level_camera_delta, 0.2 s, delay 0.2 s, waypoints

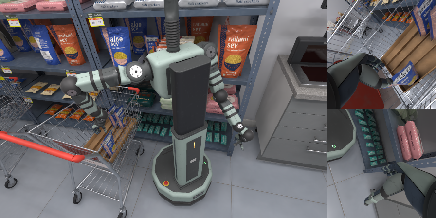R 454 1067 768, 20 97 -11, -15 14 98, 81, tips 13 -10 103, 18 89 104, 3 90 105, -11 90 102. L -499 897 806, 12 99 -3, 94 -13 -33, 38, tips 12 -14 105, 18 -65 105, 3 -65 105, -10 -65 102. Base. Camera 1631, -5 67 74, 100 8 0

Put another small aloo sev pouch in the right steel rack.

R500500501500500500500 L504560504500500500499t500500500i500500500m500500500r500500500 B500500500
